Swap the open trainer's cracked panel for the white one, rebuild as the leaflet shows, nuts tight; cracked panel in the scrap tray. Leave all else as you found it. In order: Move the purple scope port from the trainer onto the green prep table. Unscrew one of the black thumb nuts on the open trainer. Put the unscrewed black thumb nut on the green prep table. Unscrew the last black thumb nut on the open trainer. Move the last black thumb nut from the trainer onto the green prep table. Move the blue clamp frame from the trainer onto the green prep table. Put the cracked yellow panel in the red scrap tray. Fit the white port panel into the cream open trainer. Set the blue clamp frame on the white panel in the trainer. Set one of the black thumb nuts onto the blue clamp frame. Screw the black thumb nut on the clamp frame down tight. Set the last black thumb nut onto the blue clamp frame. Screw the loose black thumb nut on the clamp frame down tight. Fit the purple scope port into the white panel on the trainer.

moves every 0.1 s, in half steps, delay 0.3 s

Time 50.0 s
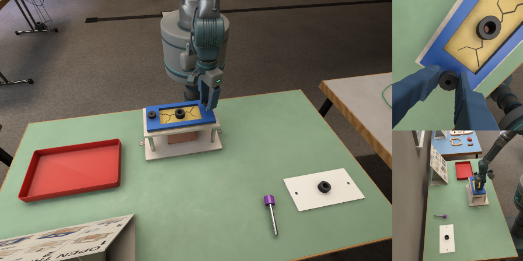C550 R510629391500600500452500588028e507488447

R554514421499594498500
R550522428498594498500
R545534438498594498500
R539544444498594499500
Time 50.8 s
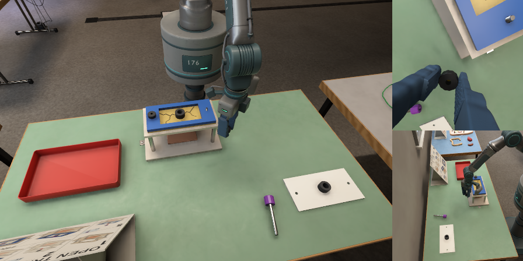C550 R529638362499600501568500573028e517507430

R518586471496594498500
R517586474496592499500
R514582478498580500500
R512572484498564500500
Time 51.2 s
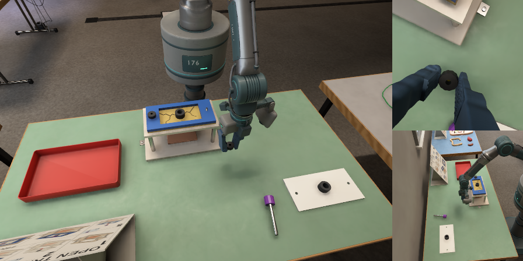C550 R533655355500600501599500516028e521522421

R507556491498538498500
R501538498498516499500
R498518501
hold
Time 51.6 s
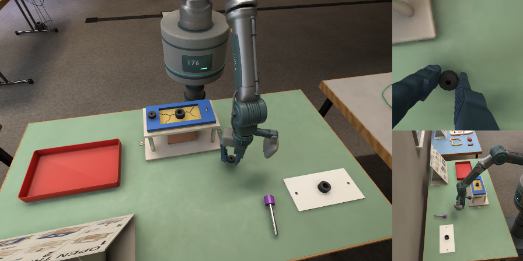C550 R536670351500600501596501471028e523536416

hold
hold
R499498503500500500514
hold
hold
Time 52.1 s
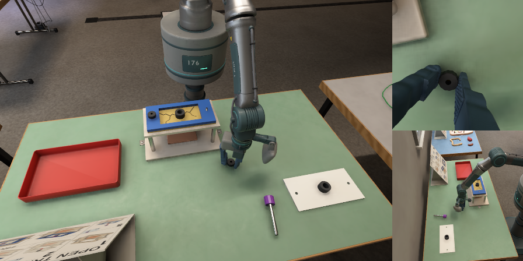C550 R536673351500600500595500469028e523538415

hold
hold
hold
R501486502
R504466501
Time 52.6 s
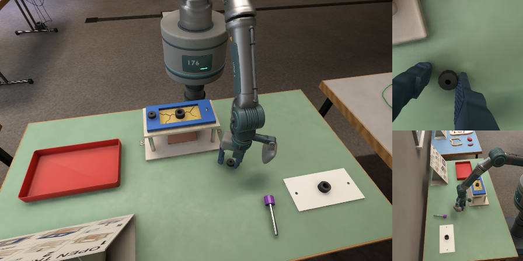C550 R536673351500600500595500469042e523538415

R499440503500510500500
R485418507500526500500
R468404513500546500500
R457396517500562500500
R450396521502574499500
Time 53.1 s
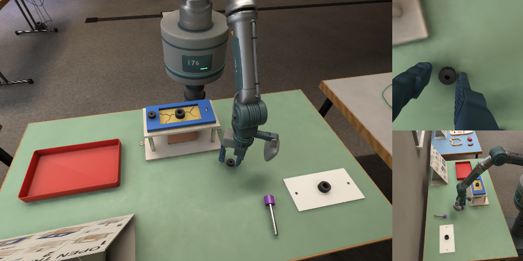C550 R536665351500600500594500465042e522530418

R443400523502580499500
R433410527501586499500
R422420531502592501500
R411436535502598501500
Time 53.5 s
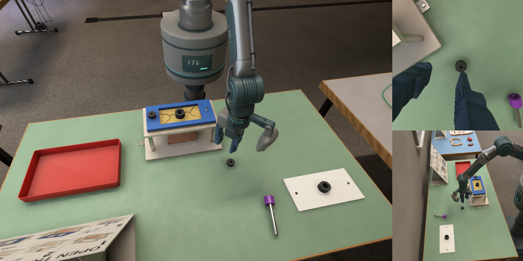C550 R528645354500600500570500428042e516513425

R401452538502600501500
R395470541500602500500
R393484541500602500500
R393494542502600500500
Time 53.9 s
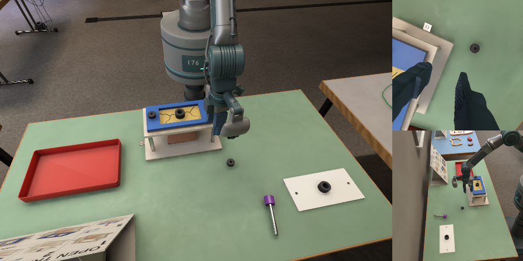C550 R512631361500600500511500401042e506501433

R391498541502600499500
R391498542501600502500
R391496544501600502500
R394496543502600501500
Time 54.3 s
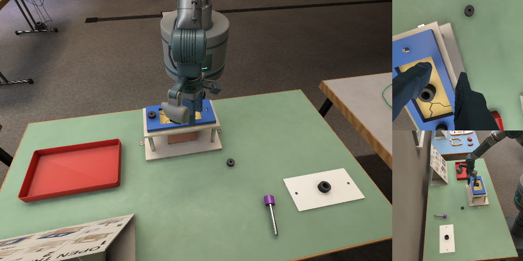C550 R491628369501600500444500417042e495497438

R399498540500596500500
R414498536502582501500
R436498526502562502500
R461496516500538502500
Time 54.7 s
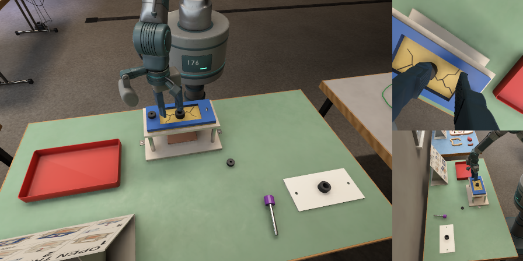C550 R469628377501600500404501473042e484494442

R484498509500518502500
hold
hold
hold
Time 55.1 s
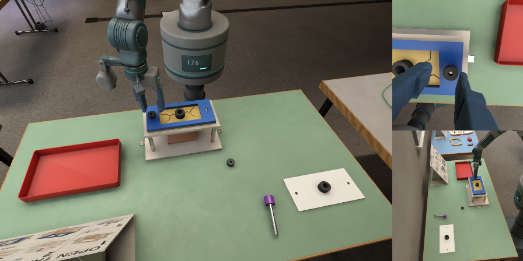C550 R457628381501600499401501512042e479494444

hold
hold
R502496502
R504496501
hold
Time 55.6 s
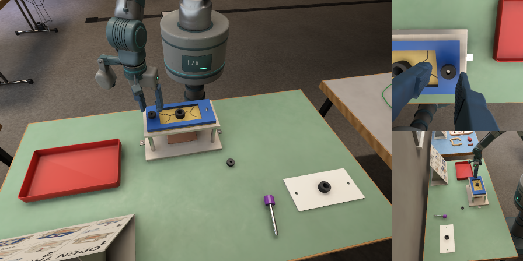C550 R457628382500600500401500513042e479494444

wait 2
R500512502500502500500
R500526502500504500500
R502534502500504500500
R504530501
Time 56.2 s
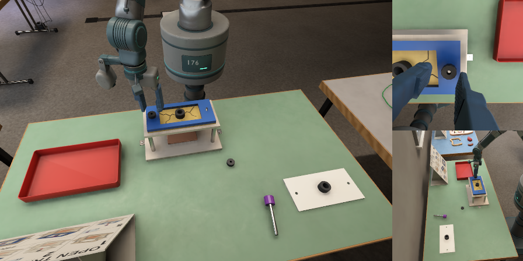C550 R457628381500600500401500513042e479495444

R507524503
R507520503
R504510501
R502502502
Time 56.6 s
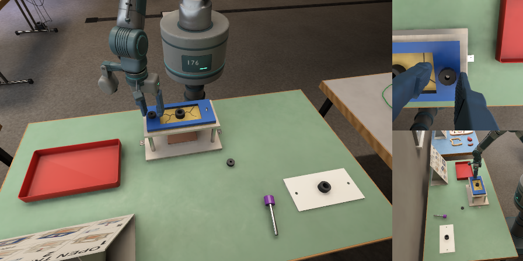C550 R457635381500600500401500515042e478498440

hold
hold
R502496502500492500460
R502496500500478500460
R503498494500442500460
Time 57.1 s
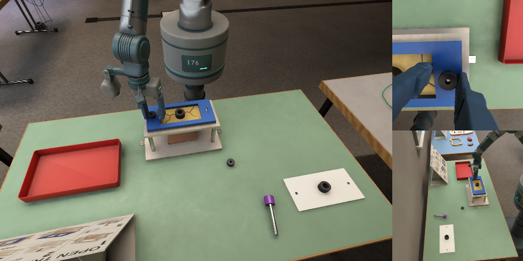C550 R458637381500600500401500515042e478499440

R505498490500406502500
R506498488498384502471
R509498488498380500500
R511498490498380499500
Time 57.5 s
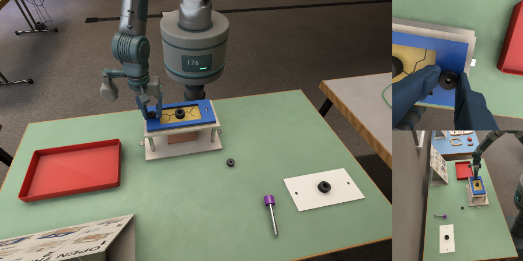C550 R458637380500600501402500478028e479500439

R513498492500380500500
R515498495500380500500
R517498498498382501500
R517498501500382500500
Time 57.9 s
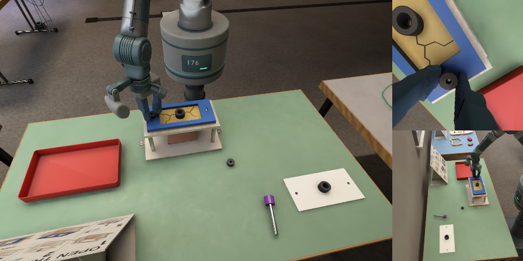C550 R460637378500600500451500413028e480500438

R516498505500380500500
R517498508500380500500
R515498511500380500500
R512498514500380500500
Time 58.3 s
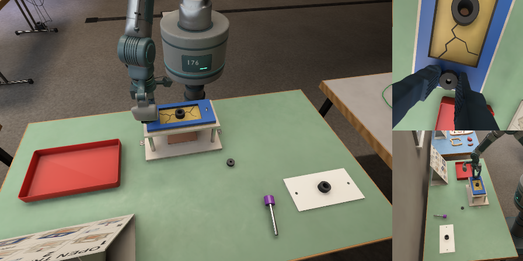C550 R462637377499600500532500405028e481500438

R511498515500380500500
R507498517501382502500
R503498518501382502500
R500498518500380502500
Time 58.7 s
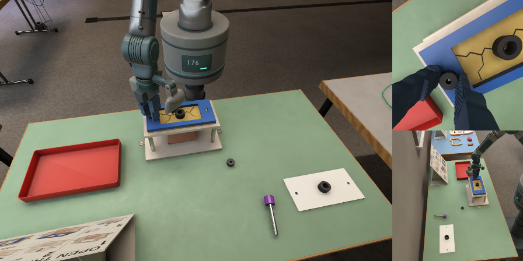C550 R465637379500600499592500460028e482498439

R496498518502380502500
R494498517501380504500
R492498514500380504500
R489498512500380503500
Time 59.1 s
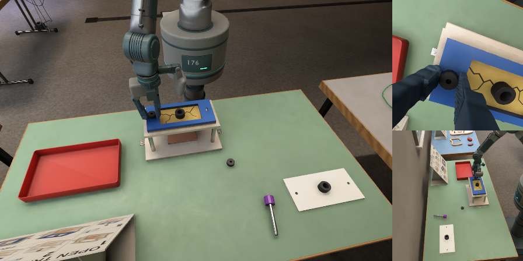C550 R465637382501600499591499541028e482497440

R487498509500380503500
R485498506499382503500
R486498502499382503500
R486498499498380504500
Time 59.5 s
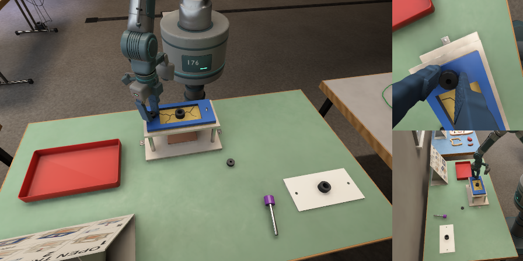C550 R463637384501600500530499595028e481497441

R486498497498380504500
R487498494497380503500
R491498492497388501500
R494498495499426501500
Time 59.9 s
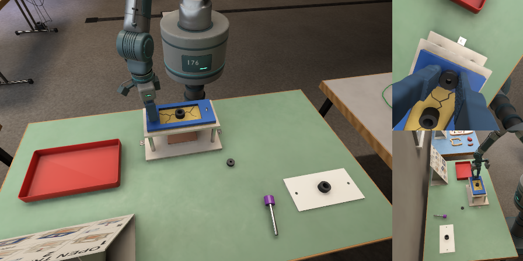C550 R460637384500600501450499587028e479497441

R499498498498470501500
R500498500
hold
hold
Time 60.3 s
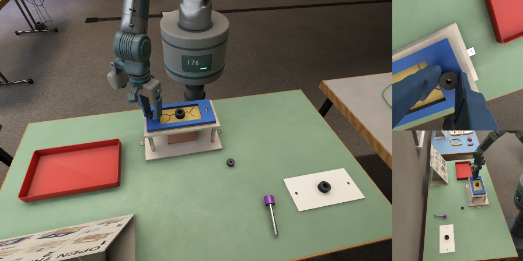C550 R458637383500600501413500549028e479498440

R499498503498508501510
R498498505498522501500
R501498511500560500500
R505498516500596500500
R510498515499618498500
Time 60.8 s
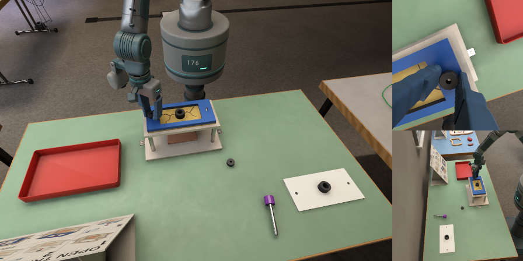C550 R459637383500600500416500554028e479498440

R512498513500622497500
R515498510499622497500
R520496502501620498500
R522496498500620498500
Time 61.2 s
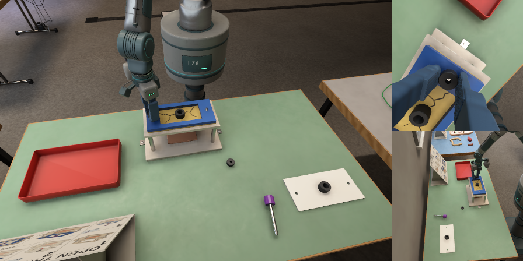C550 R460637385500600500473500596038e479497441

R520496495500620498500
R516498492500620500500
R514498489502620499500
R512498486500620497500
